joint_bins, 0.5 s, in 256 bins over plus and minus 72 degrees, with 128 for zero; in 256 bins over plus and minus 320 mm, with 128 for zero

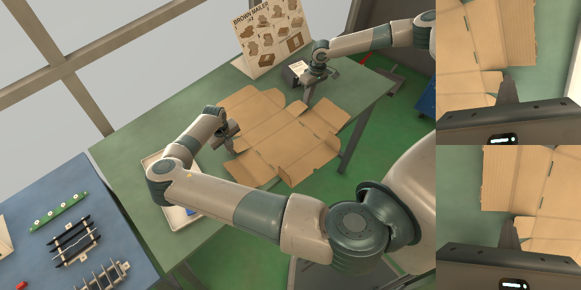R joints 81 38 -103 83 92 -64 41, 662 -221 869, -2 16 -99, -6 98 17, 0. L joints 80 38 -103 90 87 -64 56, 638 194 869, 1 -17 -99, -6 98 -17, 0. Torso joints 791. Base. Camera 21 477 1869, 55 -21 -81, -51 -85 -13

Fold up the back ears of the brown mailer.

132 125 131 133 129 124 136 1 132 124 131 131 130 124 134 1 128 128 128 128
